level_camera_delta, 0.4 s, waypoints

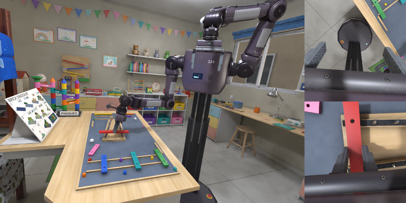R -209 406 920, -25 97 -6, -24 0 97, 25. L 254 -39 731, 0 100 0, -91 0 41, 110. Base. Camera 484, 2 20 98, 100 -10 0

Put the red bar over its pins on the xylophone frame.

R500518499500501500475 L500500500 B500500500
